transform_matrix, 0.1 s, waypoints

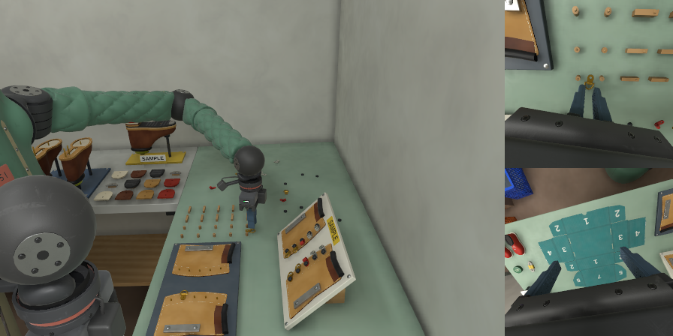R 548 -541 323, 0 0 -100, 0 100 0, 110. L 693 217 35, 0 0 -100, 21 98 0, 15. Base. Camera 734 -809 707, -3 90 -43, 100 1 -4
right matrix: -1.000 0.000 -0.002 0.548 0.000 1.000 0.001 -0.541 0.002 0.001 -1.000 0.323; gripper: 0.110
left matrix: -0.978 0.207 -0.002 0.693 0.207 0.978 0.003 0.217 0.003 0.002 -1.000 0.035; gripper: 0.015
base: 0.000 0.000 0.000

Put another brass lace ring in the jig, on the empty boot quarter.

right matrix: -1.000 0.001 -0.001 0.548 0.001 1.000 0.001 -0.541 0.001 0.001 -1.000 0.323
left matrix: -0.975 0.222 0.002 0.693 0.222 0.975 0.004 0.217 -0.002 0.004 -1.000 0.027
base: 0.000 0.000 -0.001
